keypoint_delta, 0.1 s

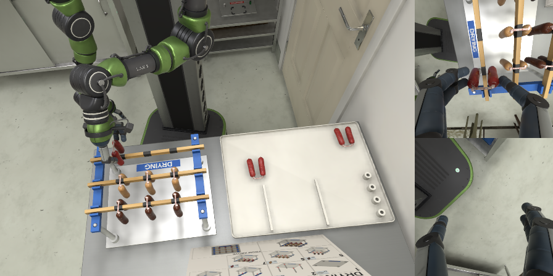R -533 1232 796, -12 99 -12, -69 -17 -70, 126, tips 0 -75 146, 12 74 147, -12 74 147. L -310 787 428, 3 100 3, -9 3 -100, 52, tips 0 35 145, 12 -34 146, -12 -35 147. Base. Camera 1820, -5 87 50, 100 6 0

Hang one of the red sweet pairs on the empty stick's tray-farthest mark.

R500500500t500500500i500500500m500500500 L503540500496499503496500494t500499500i500500500m500501500 B500500500
